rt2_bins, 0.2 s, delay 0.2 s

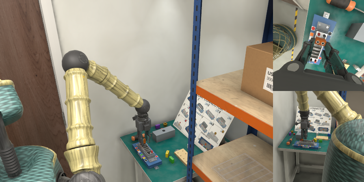R 602 -491 103, 0 0 -100, 34 -94 0, 31. Camera -611 -377 1009, 90 -6 -43, -10 -99 -6

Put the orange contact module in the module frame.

0 128 128 126 128 128 126 252
